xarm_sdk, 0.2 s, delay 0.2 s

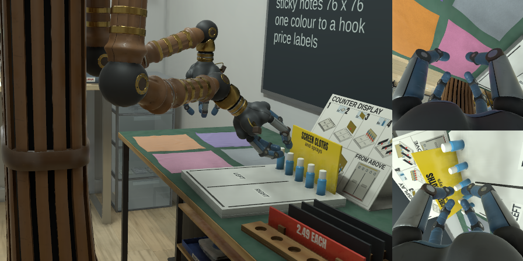R 572 -71 145, 76 -8 -64, -26 87 -42, 30, tips 0 -25 179, 25 0 179, 0 25 179, -24 0 179. L 470 331 178, 0 0 -100, 97 -26 0, 60, tips 0 40 179, 40 0 179, 0 -40 179, -40 0 179. Base. Camera -239 -1459 548, 35 91 -23, 94 -35 4
right.set_servo_cartesian([571.7, -70.9, 144.7, -146.8, 40.0, -140.4])
right.set_gripper_position(129)
right.move_thumb(0.0, -24.7, 178.7)
right.move_index(25.5, -0.1, 178.7)
right.move_middle(-0.3, 24.6, 179.1)
right.move_ring(-24.4, 0.2, 179.1)
left.set_servo_cartesian([470.0, 331.3, 177.8, 179.9, -0.1, 74.9])
left.set_gripper_position(261)
left.move_thumb(0.0, 39.8, 178.8)
left.move_index(39.5, 0.0, 178.8)
left.move_middle(0.0, -39.8, 178.8)
left.move_ring(-39.5, 0.0, 178.8)
base.move(0.0, 0.0, 0.0)

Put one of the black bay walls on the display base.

right.set_servo_cartesian([569.0, -133.2, 144.1, -157.8, 36.2, -158.1])
right.set_gripper_position(64)
right.move_thumb(0.0, -17.1, 175.8)
right.move_index(15.2, -0.1, 174.5)
right.move_middle(-0.3, 13.0, 174.2)
right.move_ring(-13.5, 0.2, 174.2)
left.set_servo_cartesian([469.9, 331.1, 178.0, 179.9, -0.1, 74.9])
left.set_gripper_position(262)
left.move_index(39.9, 0.0, 179.0)
left.move_middle(0.0, -40.1, 179.0)
left.move_ring(-39.9, 0.0, 179.0)
base.move(0.0, 0.2, 0.0)
